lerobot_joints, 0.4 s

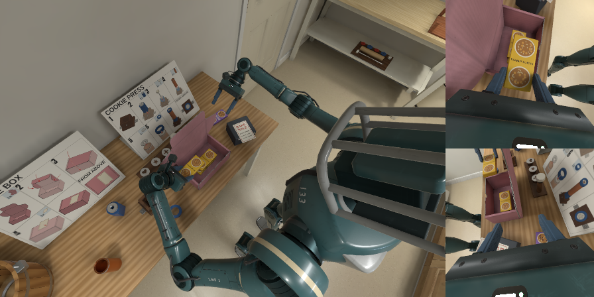R joints 60 22 -32 48 87 -94 -82, 600 -159 198, -4 74 -67, 100 6 0, 76. L joints 34 34 -24 91 78 -91 -59, 490 171 153, 3 -62 -78, -100 -5 1, 54. Torso joints 482. Base. Camera 191 314 1002, 28 -35 -89, -72 -69 5
{"right_j1.pos": 59.9, "right_j2.pos": 21.9, "right_j3.pos": -31.8, "right_j4.pos": 47.6, "right_j5.pos": 86.7, "right_j6.pos": -93.8, "right_j7.pos": -81.7, "right_grip.pos": 69, "left_j1.pos": 34.1, "left_j2.pos": 33.8, "left_j3.pos": -24.4, "left_j4.pos": 90.9, "left_j5.pos": 78.2, "left_j6.pos": -90.9, "left_j7.pos": -58.8, "left_grip.pos": 49, "t1.pos": 481.8, "forward.pos": 0.0, "left.pos": 0.0, "turn_left.pos": 0.0}

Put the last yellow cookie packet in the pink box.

{"right_j1.pos": 59.9, "right_j2.pos": 21.9, "right_j3.pos": -31.8, "right_j4.pos": 47.6, "right_j5.pos": 86.7, "right_j6.pos": -93.8, "right_j7.pos": -81.7, "right_grip.pos": 69, "left_j1.pos": 37.0, "left_j2.pos": 23.7, "left_j3.pos": -31.6, "left_j4.pos": 85.9, "left_j5.pos": 70.4, "left_j6.pos": -85.5, "left_j7.pos": -54.8, "left_grip.pos": 45, "t1.pos": 481.8, "forward.pos": 0.0, "left.pos": 0.0, "turn_left.pos": 0.0}
